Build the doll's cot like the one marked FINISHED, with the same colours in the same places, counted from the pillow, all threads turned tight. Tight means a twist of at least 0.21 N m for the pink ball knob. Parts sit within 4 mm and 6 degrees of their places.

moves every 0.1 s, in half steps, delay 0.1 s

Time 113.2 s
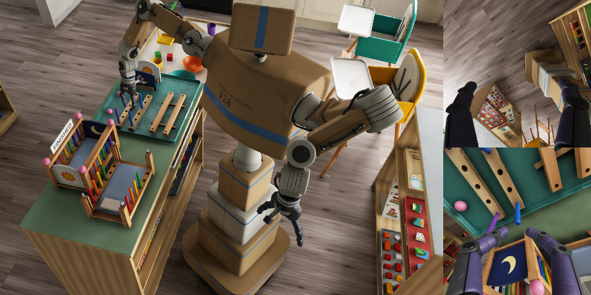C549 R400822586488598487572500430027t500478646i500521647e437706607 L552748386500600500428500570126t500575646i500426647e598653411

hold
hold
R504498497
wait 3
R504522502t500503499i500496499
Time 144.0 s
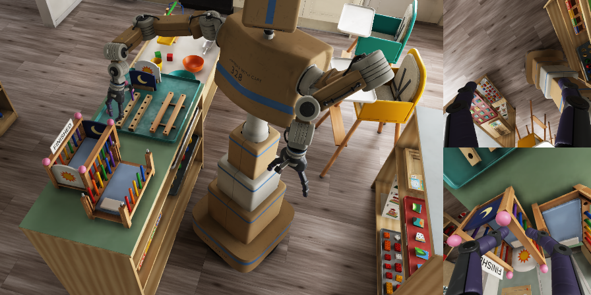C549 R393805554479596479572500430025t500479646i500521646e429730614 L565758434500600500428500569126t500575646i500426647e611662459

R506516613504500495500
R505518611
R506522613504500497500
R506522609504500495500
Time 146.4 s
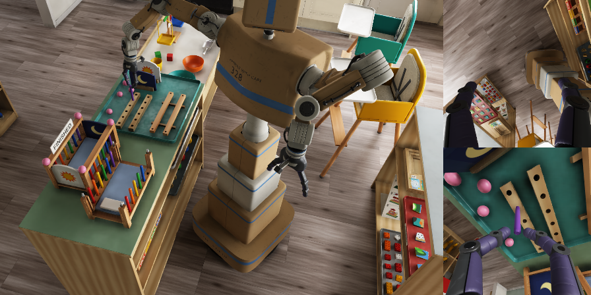C549 R395830635488598488572500431018t500482645i500517645e445722651 L565758434500600500428500569126t500575646i500426647e610663459

R504510500t500502501i500498501
R504502500t500504501i500497501
Ri500497501
R502498501t500505500i500496500
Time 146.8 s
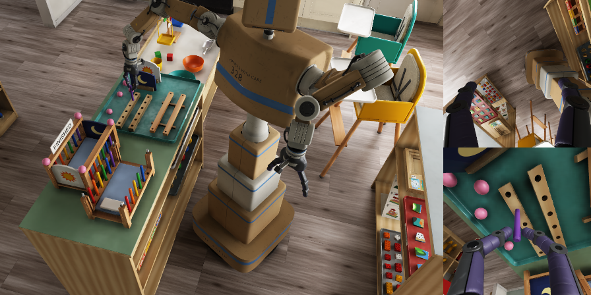C549 R395833635488598488572500430013t500485646i500514647e444724649 L565758434500600500428500569126t500575646i500426647e611663459

Rt500506500i500495500
Rt500501499i500498499
R503496499t500504498i500493497
Rt500506497i500488495
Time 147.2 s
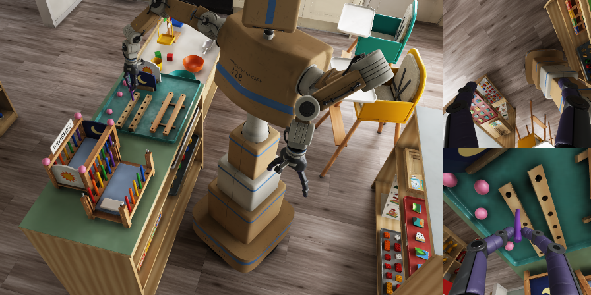C549 R395833635488598488572500430009t500487647i500513647e444724649 L565758434500600500428500569126t500575646i500426647e610663459

Rt500509496i500487494
Ri500488495
hold
R504496497
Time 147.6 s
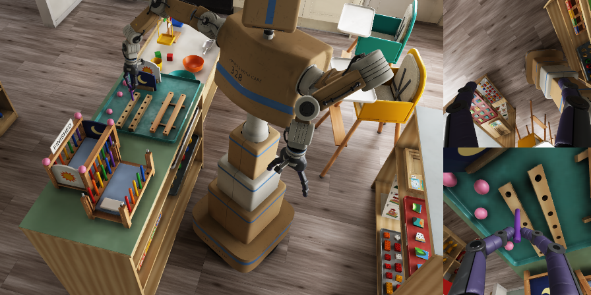C549 R395833635488598488572500430007t500488646i500511646e444724649 L565758434500600500428500569126t500575646i500426647e610663459

Rt500508497
hold
hold
R503478499
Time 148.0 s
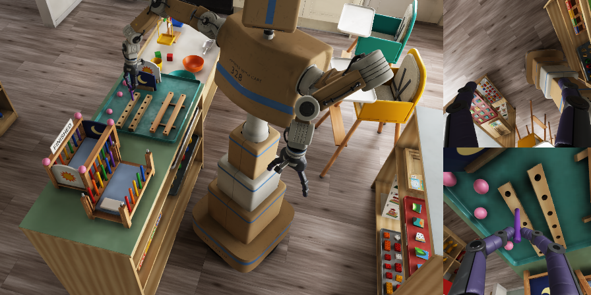C549 R395833634488598488572500430007t500488646i500511646e444724649 L565758434500600500428500569126t500575646i500426647e610663459

R504460497
R507446486
R512444466
R519452436
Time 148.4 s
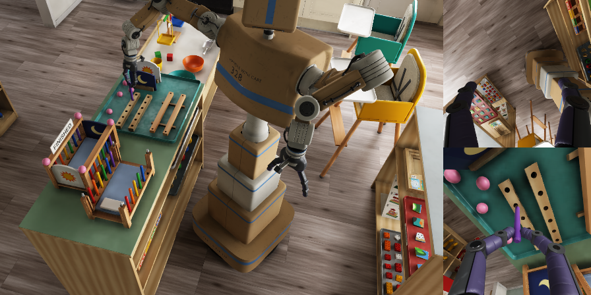C549 R395825632487598488572501430007t500488646i500511646e446721651 L565758434500600500428500569126t500575646i500426647e610663459

R526464408
R530474390
R530478390
R530480390
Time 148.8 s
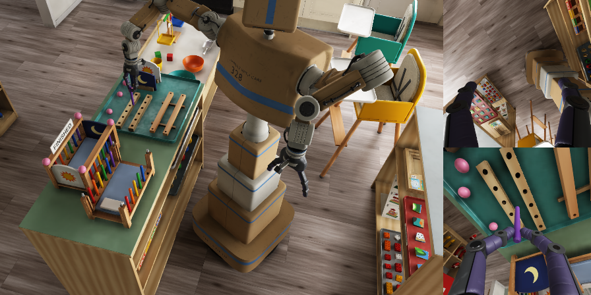C549 R400819614487598488572501430007t500488646i500511646e446720651 L565758434501600500428500569126t500575646i500426647e610663459

R533482389
R531484388
R530484390
R530484390e461532428
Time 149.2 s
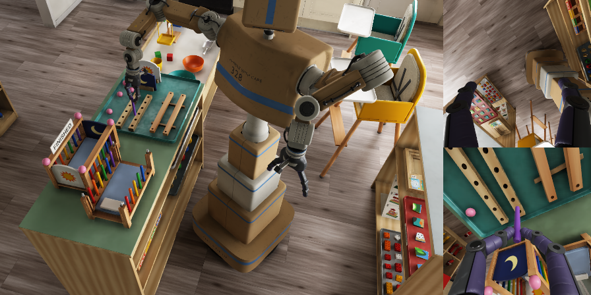C549 R406816591487598488572501430007t500488646i500511646e440725644 L565758434501600500428500569126t500575646i500426647e610663459

R531486388e461526419
R531488388
R531488388e466516404
R527488391e469498397
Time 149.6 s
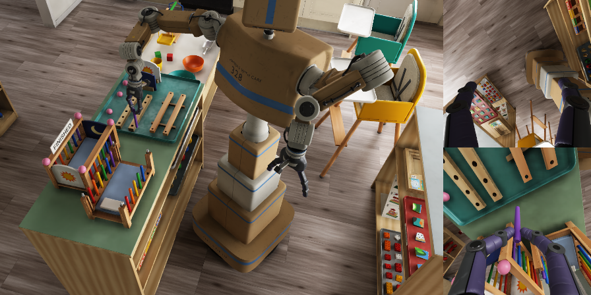C549 R412813568487598488572501430007t500488646i500511646e433731628 L565758434501600500428500569126t500575646i500426647e610662459

R526488389e474484388
R526488390e482476385
R524490389e491474385
R518494391e501482385
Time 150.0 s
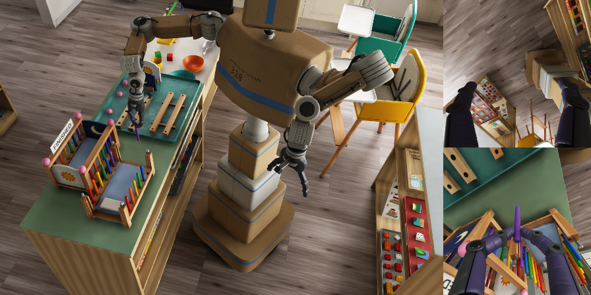C549 R417812545488598488572501430007t500488646i500511646e428728607 L565758434501600500428500569126t500575646i500426647e611662459

R516496388
R517504391
R520508392
R536516402
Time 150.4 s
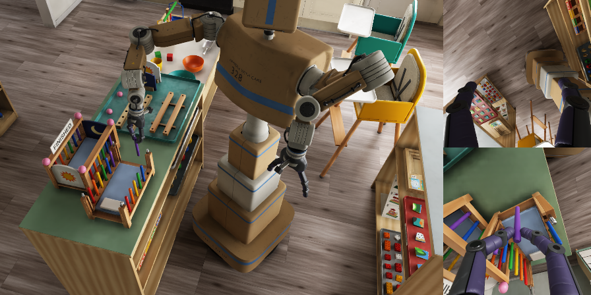C549 R420812522488599488572501430007t500488646i500511646e430726583 L565758434500600500428500569126t500575646i500426647e611662460

R548520417
R549520444
R540514468
R523506489
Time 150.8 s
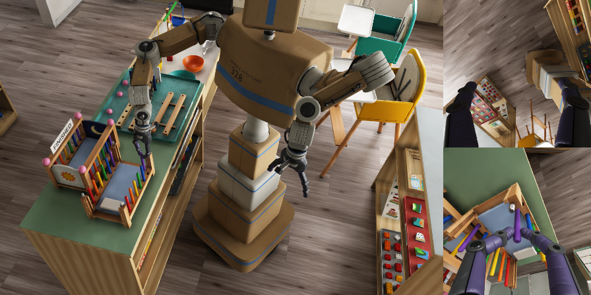C549 R429817506488599488572501430007t500488646i500511646e437730566 L565758434500600500428500569126t500575646i500426647e611662460

hold
hold
hold
R501498503
